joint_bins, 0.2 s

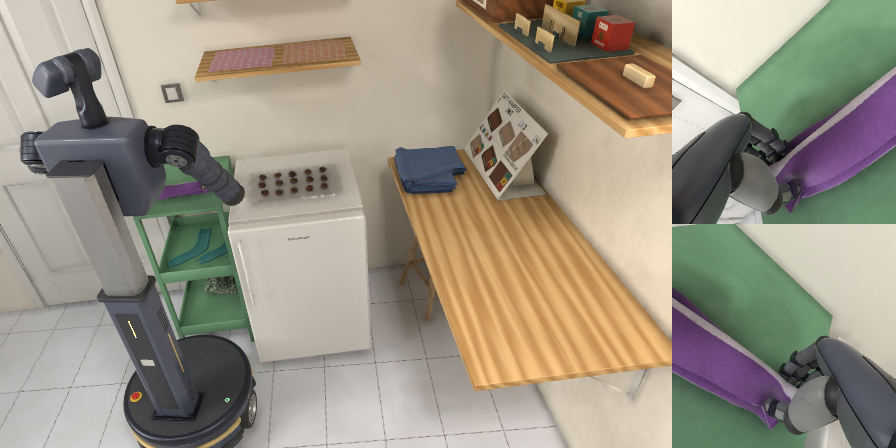R joints 29 13 -44 86 12 -65 30, 572 -47 -6, 0 0 -100, 97 25 0, 20, tips 20 30 124, 21 65 127, 4 64 126, -13 68 124, -31 69 112. L joints 53 40 -88 100 19 -67 85, 530 164 -9, 0 0 -100, -99 -14 0, 24, tips 15 -25 124, 21 -65 128, 4 -64 127, -14 -67 124, -28 -87 110. Torso joints 828. Base. Camera -1230 -859 1103, 80 11 -59, 9 -99 -7

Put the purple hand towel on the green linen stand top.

127 128 128 129 128 128 128 168 126 121 127 128 133 126 128 133 127 129 125 127 129 131 127 128 128 128 129 127 127 129 164 128 133 127 127 125 126 129 121 126 129 128 126 128 127 128 128 128 128 128
